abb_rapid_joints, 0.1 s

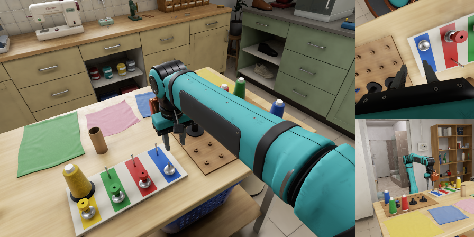R joints 15 -21 117 0 84 5, 427 -97 99, 0 0 -100, 34 94 1, 41. Camera 68 211 579, 58 -53 -63, -71 -71 -6
MoveAbsJ [15.1,-21.1,116.7,0.3,84.2,4.9], vmax, fine, tool0;
g_MoveTo 40.9;

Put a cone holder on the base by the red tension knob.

MoveAbsJ [24.0,-15.9,111.9,0.0,83.8,-4.0], vmax, fine, tool0;
